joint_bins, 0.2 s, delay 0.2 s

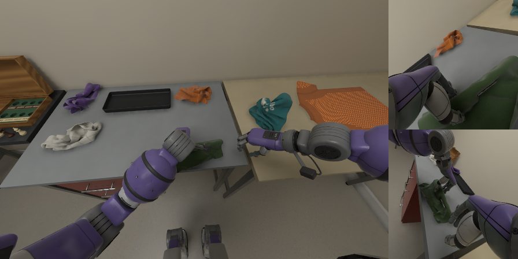R joints 67 90 -81 133 65 -20 -2, 337 -219 903, 9 10 -99, 64 76 13, 27, tips 15 26 125, 23 68 125, 7 68 126, -10 40 66. L joints 35 12 -47 114 -9 -90 47, 419 6 832, 0 0 -100, -100 0 0, 25, tips 16 -11 125, 22 -52 126, 4 -51 126, -13 -49 123. Torso joints 465. Base. Head -5 55. Camera 142 -6 1342, 57 -5 -82, -9 -100 0

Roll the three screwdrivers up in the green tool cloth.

128 128 128 128 128 128 128 71 128 128 128 128 128 128 128 128 128 128 128 128 129 127 129 131 129 124 127 27 128 128 128 128 128 128 128 128 128 128 128 128 128 128 128 128 128 128
